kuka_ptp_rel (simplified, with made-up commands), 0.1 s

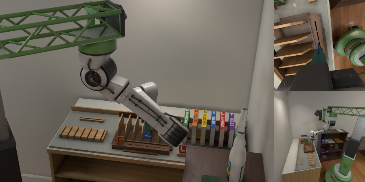R joints 44 53 -119 130 45 -95 132, 629 161 132, 0 0 -100, -61 -79 0, 2. Torso joints 589. Base. Camera -151 -1291 1260, 39 79 -48, 89 -45 0

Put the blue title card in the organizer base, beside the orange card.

PTP_REL {A1 -2.14, A2 -1.72, A3 -0.79, A4 0.79, A5 -1.52, A6 -1.50, A7 2.95}
GRIP(0.0)
